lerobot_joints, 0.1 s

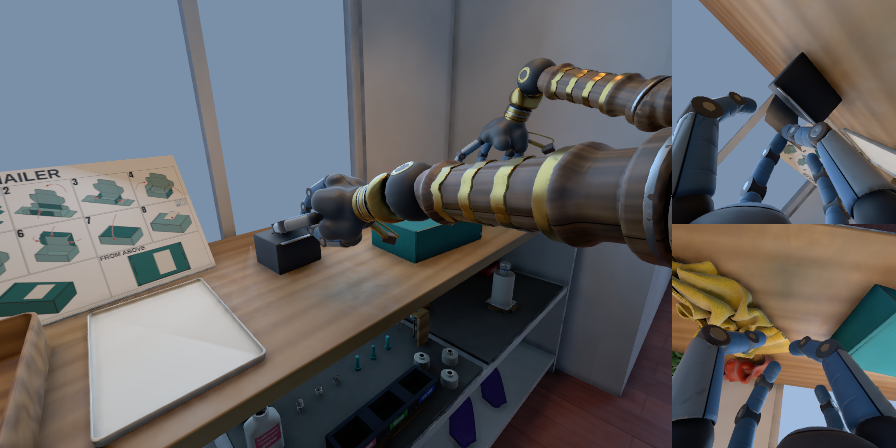R joints -86 7 106 109 2 -83 -80, 622 -353 136, 42 -1 -91, 48 85 21, 115, tips 0 -48 179, 24 -1 181, 0 87 179, -19 0 179. L joints -18 -18 5 99 -62 -23 69, 648 223 125, 94 14 -31, -31 -5 -95, 0, tips 0 9 178, 65 0 179, 0 -6 176, -64 0 179. Torso joints 629. Base. Camera 86 498 305, 81 -50 -30, -54 -84 -6
{"right_j1.pos": -86.1, "right_j2.pos": 7.0, "right_j3.pos": 106.2, "right_j4.pos": 108.9, "right_j5.pos": 1.8, "right_j6.pos": -83.3, "right_j7.pos": -79.9, "right_grip.pos": 59, "right_thumb_x.pos": 0.0, "right_thumb_y.pos": -47.6, "right_thumb_z.pos": 178.6, "right_index_x.pos": 24.2, "right_index_y.pos": -0.8, "right_index_z.pos": 180.8, "right_middle_x.pos": -0.2, "right_middle_y.pos": 87.2, "right_middle_z.pos": 178.5, "right_ring_x.pos": -19.5, "right_ring_y.pos": -0.5, "right_ring_z.pos": 178.7, "left_j1.pos": -17.9, "left_j2.pos": -17.5, "left_j3.pos": 4.8, "left_j4.pos": 98.5, "left_j5.pos": -62.4, "left_j6.pos": -22.9, "left_j7.pos": 69.1, "left_grip.pos": 0, "left_thumb_x.pos": 0.0, "left_thumb_y.pos": 9.2, "left_thumb_z.pos": 177.9, "left_index_x.pos": 64.7, "left_index_y.pos": 0.0, "left_index_z.pos": 179.2, "left_middle_x.pos": 0.0, "left_middle_y.pos": -6.3, "left_middle_z.pos": 176.4, "left_ring_x.pos": -63.9, "left_ring_y.pos": -0.3, "left_ring_z.pos": 179.0, "t1.pos": 628.8, "forward.pos": 0.0, "left.pos": 0.0, "turn_left.pos": 0.0}

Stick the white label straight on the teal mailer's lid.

{"right_j1.pos": -86.1, "right_j2.pos": 6.9, "right_j3.pos": 106.1, "right_j4.pos": 108.8, "right_j5.pos": 1.9, "right_j6.pos": -83.3, "right_j7.pos": -79.8, "right_grip.pos": 59, "right_thumb_x.pos": 0.0, "right_thumb_y.pos": -47.0, "right_thumb_z.pos": 178.6, "right_index_x.pos": 24.5, "right_index_y.pos": -0.9, "right_index_z.pos": 181.0, "right_middle_x.pos": 0.0, "right_middle_y.pos": 87.9, "right_middle_z.pos": 178.7, "right_ring_x.pos": -19.3, "right_ring_y.pos": -0.4, "right_ring_z.pos": 178.6, "left_j1.pos": -18.8, "left_j2.pos": -19.6, "left_j3.pos": 2.0, "left_j4.pos": 103.6, "left_j5.pos": -61.1, "left_j6.pos": -27.2, "left_j7.pos": 67.2, "left_grip.pos": 0, "left_thumb_x.pos": 0.0, "left_thumb_y.pos": -4.4, "left_thumb_z.pos": 169.9, "left_index_x.pos": 65.1, "left_index_y.pos": 0.0, "left_index_z.pos": 179.2, "left_middle_x.pos": 0.0, "left_middle_y.pos": -4.4, "left_middle_z.pos": 175.6, "left_ring_x.pos": -64.2, "left_ring_y.pos": -0.3, "left_ring_z.pos": 179.1, "t1.pos": 628.8, "forward.pos": -0.1, "left.pos": 0.0, "turn_left.pos": 0.0}
